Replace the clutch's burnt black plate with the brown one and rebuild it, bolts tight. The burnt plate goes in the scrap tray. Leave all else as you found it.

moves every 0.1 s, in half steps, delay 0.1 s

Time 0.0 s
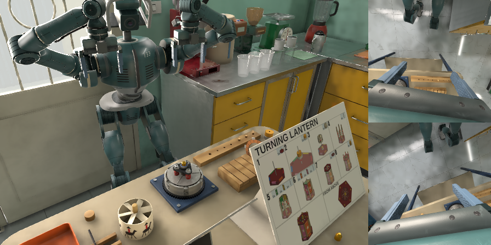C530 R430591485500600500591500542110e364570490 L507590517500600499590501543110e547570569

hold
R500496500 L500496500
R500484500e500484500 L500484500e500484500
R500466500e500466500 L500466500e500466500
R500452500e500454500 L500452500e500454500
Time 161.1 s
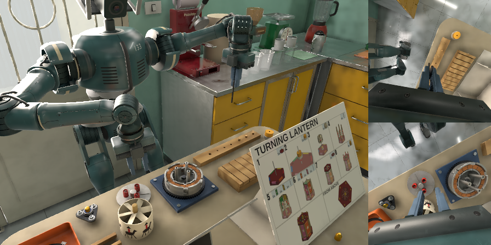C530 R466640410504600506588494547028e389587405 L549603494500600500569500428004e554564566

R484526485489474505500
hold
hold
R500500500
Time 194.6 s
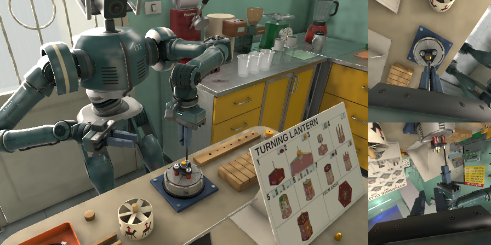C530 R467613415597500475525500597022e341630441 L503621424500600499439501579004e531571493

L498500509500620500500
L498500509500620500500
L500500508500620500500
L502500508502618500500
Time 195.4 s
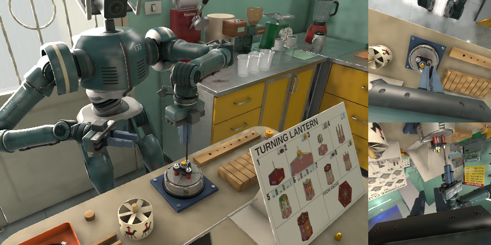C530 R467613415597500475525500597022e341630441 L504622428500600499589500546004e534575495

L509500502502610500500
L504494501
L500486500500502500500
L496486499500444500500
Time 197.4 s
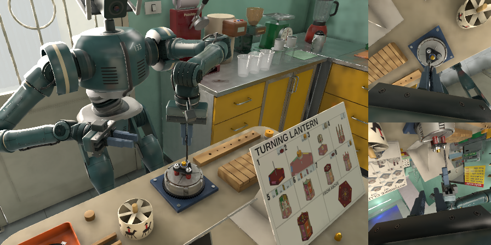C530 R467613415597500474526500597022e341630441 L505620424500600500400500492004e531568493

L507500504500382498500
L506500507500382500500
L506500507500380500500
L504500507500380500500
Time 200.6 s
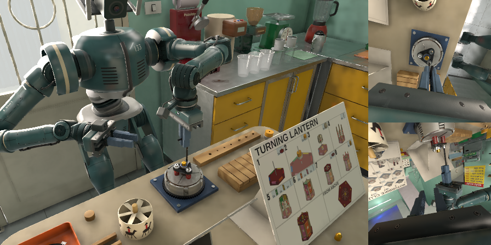C530 R467613415597500475525500597022e341630440 L503622425500600499463501593004e532571493

L500500508502622501500
L500500508502622500500
L502500508500620500500
L504500509500622500500
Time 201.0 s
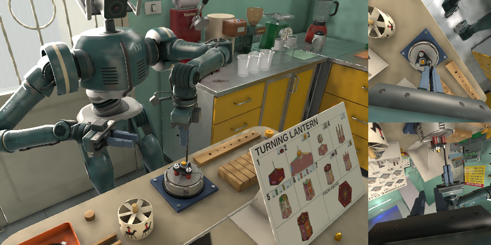C530 R467613415597500475525500597022e341630440 L503622427500600500548500588004e533573494

L506500507500622500500
L507500504500622500500
L507500502502620500500
L507500502502610500500
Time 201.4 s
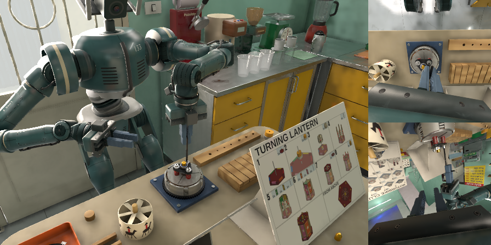C530 R467613415597500475525500597022e341630440 L504622428500600500598500518004e534575495

L504494501500562500500
L500488502500504500500
L496486501500444500500
L491492498500402500500
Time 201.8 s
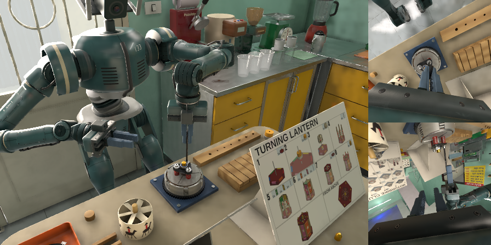C530 R467613415597500475525500597022e341630440 L504620428500600500600500508004e535574495

L493500496500384500500e493486496
L493500496500382500500
L495500495500380500500
L496500493500380500500
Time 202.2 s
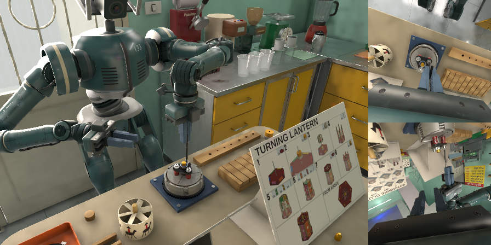C530 R467613415597500474526500597022e341630440 L503620427500600500559500581004e533572495

L498500490500380500500
L498500490500380498500
L500500492500380498500
L502500493500380498500
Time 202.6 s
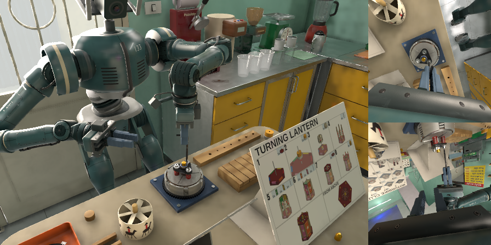C530 R467613415597500474526500597022e341630440 L502620425500600500475500597004e531571493

L506500492498380500500
L506500492498382500500
L507500496500380500500
L508500498500380498500e496482499
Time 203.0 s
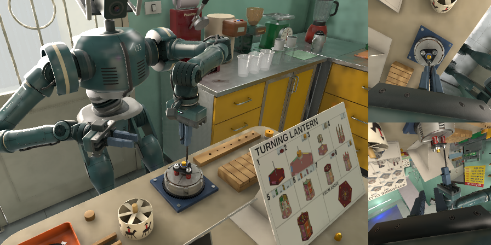C530 R467613415597500474526500597022e341630440 L504620424500600500410500543004e531569493

L510500500500380498500
L508498500500382500500
L509500502500380500500
L509500504500380498500
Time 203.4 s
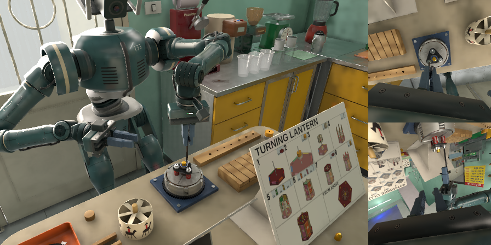C530 R467613415597500474526500597022e341630441 L505620424500600500409500459004e531566494

L508500506500380498500
L504500507500380500500
L502500508500382500500
L502498510500382500500
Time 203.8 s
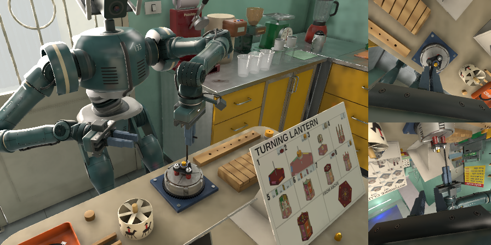C530 R467613415597500475525500597022e341630441 L507620425500600500473500404004e531564495

L500500510500380500500
L498500509500388500500
L499502504500428498500
hold
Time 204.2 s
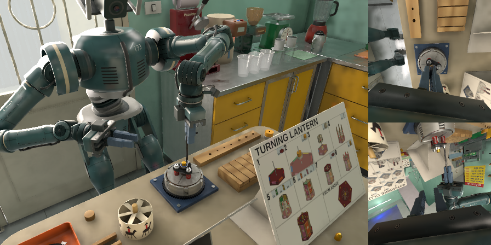C530 R467613415597500475525500597022e341630441 L506620427500600500545500411004e532561497

L500506500500496500500
L500506500
L500508500
L500508500
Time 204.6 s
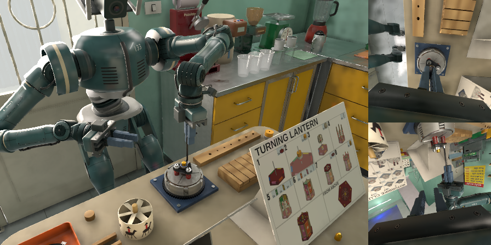C530 R467613415597500475525501597022e341630441 L506621427500600500547499412004e532562497

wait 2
L500498500
L500490500
L500488500
hold
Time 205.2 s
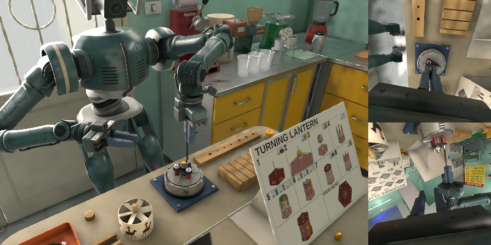C530 R467613415597500474526500597022e341630441 L506619427500600500547500412004e532561497

hold
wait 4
L498504499
L498508499
L498508499
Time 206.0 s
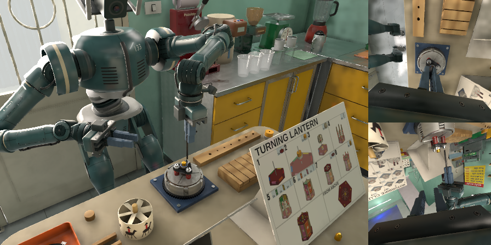C530 R467613415597500475525500597022e341630441 L506620427500600500547500412004e531561496

L500506500
L500506500
L500506500
L500506500
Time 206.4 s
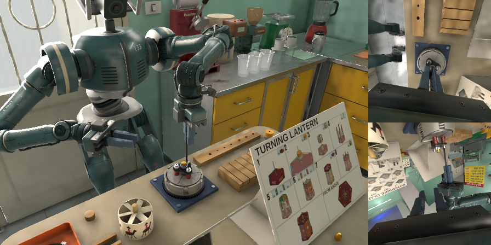C530 R467613415597500475525500597022e341630441 L506621427500600500547500412004e532562496

L500506500
hold
L500502500
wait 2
L501502496500550502500
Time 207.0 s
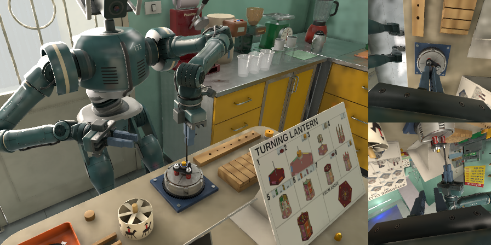C530 R467613415597500475525500597022e341630441 L506622427500600500547500412004e532562496

L502502493500600502500
L500500492500620500500e496508493
L498500490500622500500
L496500491500622500500
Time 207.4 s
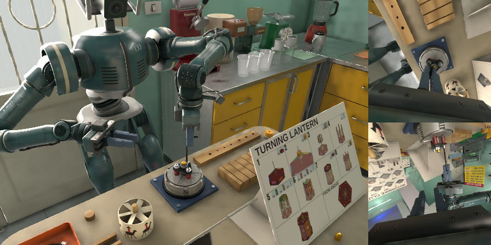C530 R467613415597500474526500597022e341630440 L506622425500600500481500402004e531564495

L494500493500622502500
L494500493500622502500
L493500496500622502500
L491500498499622502500
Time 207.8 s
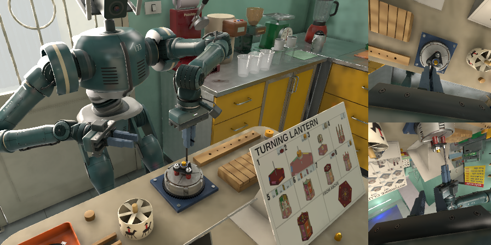C530 R467613415597500474526500597022e341630440 L505622424500600501412501453004e531568493

L491500498499622502500
L492500500500622502500
L492500502500622500500
L493500504500622500500
